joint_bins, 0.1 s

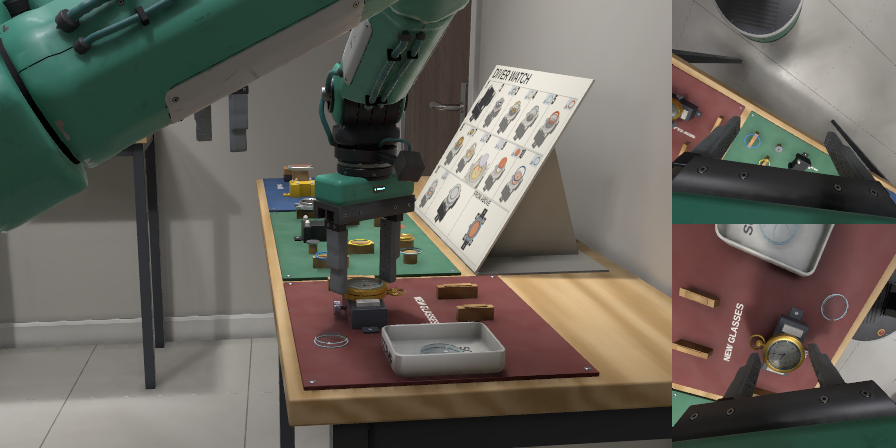R joints 119 14 -123 98 -62 63 151, 557 -15 48, 0 1 -100, -99 -15 0, 63. L joints 114 54 -94 115 110 -98 62, 491 246 183, 0 0 -100, 0 100 0, 110. Torso joints 557. Camera 72 -802 329, 48 85 -23, 87 -49 0

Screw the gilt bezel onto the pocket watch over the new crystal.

127 128 129 128 126 129 120 157 128 128 128 128 128 128 128 255 128
